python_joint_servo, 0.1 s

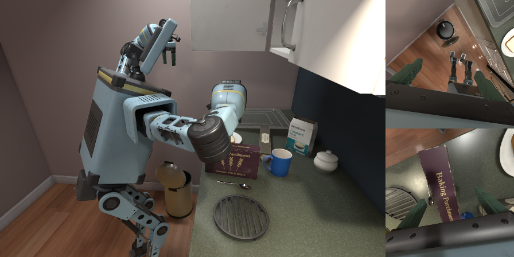R joints 23 99 21 130 -71 99 -89, 326 -395 1073, 0 -2 -100, 73 68 -1, 102. L joints 166 44 -98 92 -50 115 -125, 395 254 1307, 0 0 -100, 0 -100 0, 110. Torso joints 430. Camera -198 -950 1475, 48 77 -42, 84 -54 -2
right.servo_j([0.398, 1.725, 0.363, 2.273, -1.247, 1.733, -1.561])
right.gripper.move(0.102)
left.servo_j([2.894, 0.763, -1.711, 1.609, -0.867, 2.011, -2.178])
left.gripper.move(0.110)
torso.move(0.430)

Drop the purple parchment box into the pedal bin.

right.servo_j([0.456, 1.570, 0.326, 2.284, -1.343, 1.845, -1.551])
left.servo_j([2.893, 0.764, -1.711, 1.609, -0.868, 2.011, -2.179])
